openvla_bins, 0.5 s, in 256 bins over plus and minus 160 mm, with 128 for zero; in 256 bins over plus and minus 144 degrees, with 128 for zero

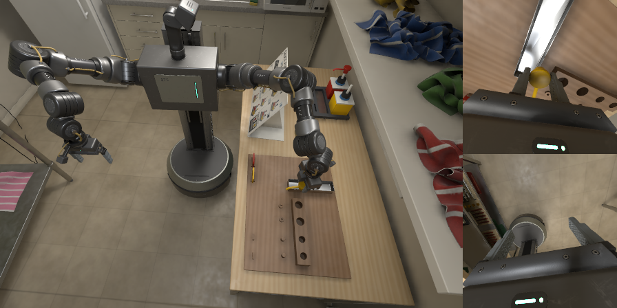R -555 23 919, -2 55 84, -100 -3 0, 110. L 304 133 956, -2 55 84, 16 83 -54, 38. Base. Camera 949, 2 -55 -84

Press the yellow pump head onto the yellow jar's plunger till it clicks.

128 128 128 128 128 128 255 167 76 133 128 129 129 67 128 128 128
